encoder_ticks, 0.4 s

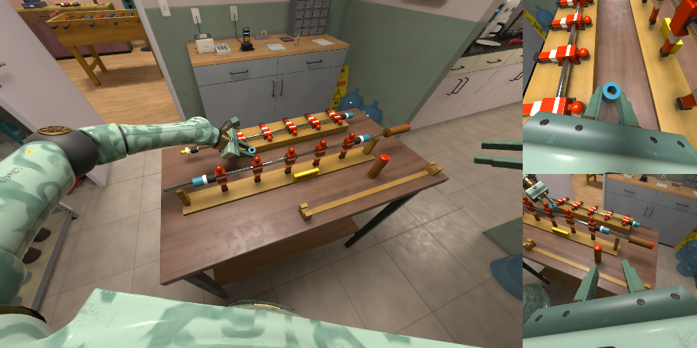R joints 24 67 3 75 139 -87 -55, 514 -507 222, 62 60 -51, 78 -56 29, 42. L joints 82 34 -101 71 132 -32 118, 621 113 54, 36 -66 -66, -93 -26 -25, 26. Torso joints 370. Base. Head 7 50. Camera 131 9 522, 63 8 -77, 12 -99 0
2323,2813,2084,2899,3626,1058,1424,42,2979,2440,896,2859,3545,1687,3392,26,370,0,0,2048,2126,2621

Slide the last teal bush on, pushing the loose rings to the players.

2322,2814,2085,2900,3626,1058,1425,42,2971,2494,936,2897,3503,1654,3223,17,370,0,0,2048,2128,2621
